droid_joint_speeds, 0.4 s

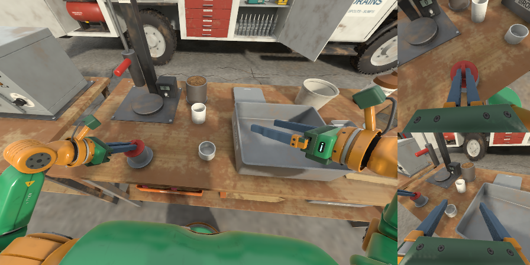R joints 22 50 22 143 -96 90 28, 367 -155 229, 69 52 -50, 47 -85 -24, 80. L joints -18 51 38 134 -106 84 -7, 354 264 96, 59 -28 -76, -45 -89 -2, 9. Torso joints 749. Camera 127 7 491, 61 5 -79, 8 -100 0

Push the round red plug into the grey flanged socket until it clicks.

[0.00, 0.00, 0.00, 0.00, 0.00, 0.00, 0.00, 0.00, -0.01, -0.01, 0.00, 0.00, -0.01, -0.01, -0.01, 1.00, 0.000]
